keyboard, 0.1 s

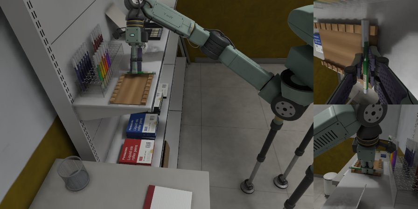R -116 468 718, -7 85 -52, 11 53 84, 11. Base. Camera 728, -5 68 74, 100 7 0

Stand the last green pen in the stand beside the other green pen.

> x3
